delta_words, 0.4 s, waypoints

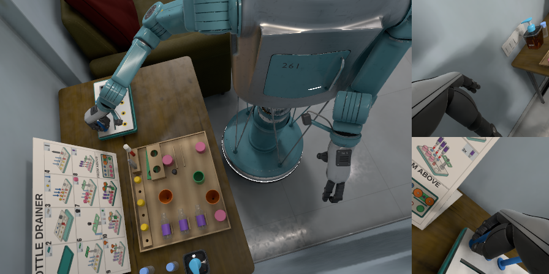R -461 921 445, -4 100 -1, -99 -4 -13, 1, tips 14 38 124, 24 55 125, 6 53 125. L 267 742 189, 0 100 0, -1 0 100, 96, tips 15 12 123, 21 -106 124, 4 -106 125. Base. Camera 1717, -7 92 39, 100 7 0

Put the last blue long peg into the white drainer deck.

R right 3 down 2 away 2 tipright 1 close 1t502513496i498494498m500496499 L left 2 near 1 tipaway 0 B500500500
